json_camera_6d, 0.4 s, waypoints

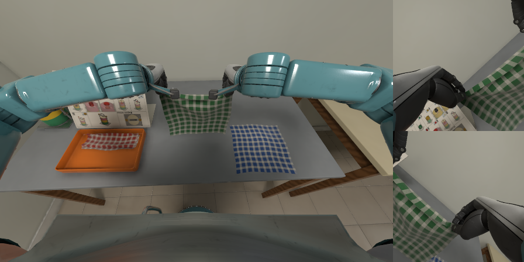R 104 -132 452, 0 32 95, 0 -95 32, 0, tips 16 43 122, 21 57 125, 5 57 124. L -117 -134 449, 0 31 95, 1 95 -31, 0, tips 18 -44 122, 23 -58 125, 5 -50 122. Base. Head 0 55. Camera 611, 0 -57 -82
{"right": {"position": [0.104, -0.132, 0.452], "rotation": [-1.000, 0.004, -0.001, -0.005, -0.947, 0.320], "gripper": 0.000, "thumb": [0.016, 0.043, 0.122], "index": [0.021, 0.057, 0.125], "middle": [0.005, 0.057, 0.124]}, "left": {"position": [-0.117, -0.134, 0.449], "rotation": [1.000, -0.012, 0.005, 0.013, 0.951, -0.310], "gripper": 0.000, "thumb": [0.018, -0.044, 0.122], "index": [0.023, -0.058, 0.125], "middle": [0.005, -0.050, 0.122]}, "base": [0.000, 0.000, 0.000], "head": [0.001, 0.961]}

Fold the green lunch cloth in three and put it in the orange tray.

{"right": {"position": [0.104, -0.138, 0.438], "rotation": [-1.000, 0.002, 0.001, -0.002, -0.964, 0.264], "gripper": 0.000, "thumb": [0.019, 0.067, 0.110], "index": [0.020, 0.040, 0.117], "middle": [0.004, 0.050, 0.121]}, "left": {"position": [-0.116, -0.139, 0.435], "rotation": [1.000, -0.003, 0.001, 0.003, 0.966, -0.257], "gripper": 0.000, "thumb": [0.018, -0.067, 0.110], "index": [0.020, -0.038, 0.116], "middle": [0.005, -0.047, 0.120]}, "base": [0.000, 0.000, 0.000], "head": [0.001, 0.960]}
